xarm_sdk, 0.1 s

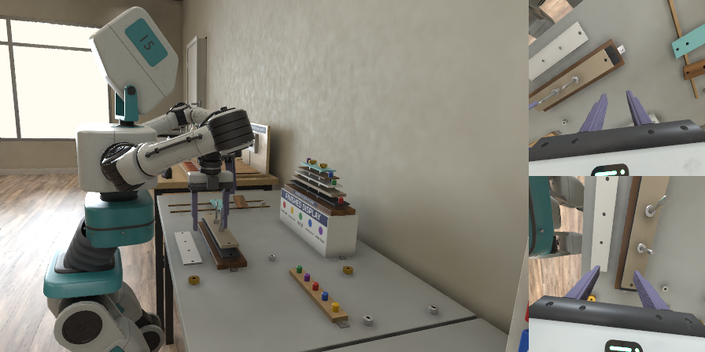R 289 -160 107, 0 -1 -100, 100 -8 0, 79. L 440 67 158, 10 -5 -99, 46 89 0, 45. Base. Camera -3 -1174 477, 41 89 -20, 91 -41 4
right.set_servo_cartesian([289.4, -160.3, 106.7, 179.8, 0.5, 85.3])
right.set_gripper_position(524)
left.set_servo_cartesian([440.4, 67.3, 158.0, 180.0, 6.3, 152.6])
left.set_gripper_position(298)
base.move(0.0, 0.0, 0.0)

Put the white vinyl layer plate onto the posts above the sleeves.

right.set_servo_cartesian([266.2, -113.5, 102.7, 180.1, 0.0, 85.3])
left.set_servo_cartesian([476.2, 102.9, 150.9, 179.5, 8.8, 161.5])
base.move(0.1, -0.1, 0.0)
